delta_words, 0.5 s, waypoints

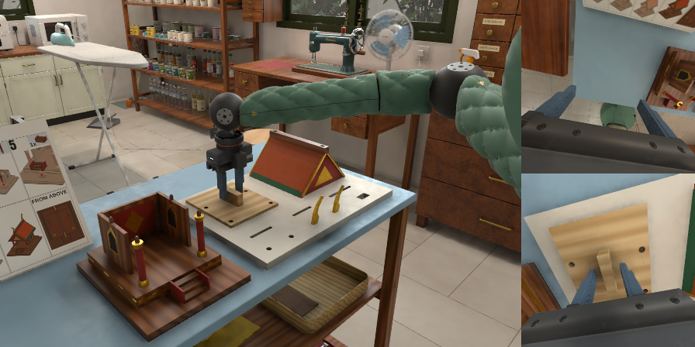R -79 494 997, 0 100 0, 72 0 70, 42. L -449 271 494, 0 100 0, 74 0 67, 110. Camera 548, 0 41 91, 100 1 0

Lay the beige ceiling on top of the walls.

R down 10 tipaway 0 L right 0 tipaway 0
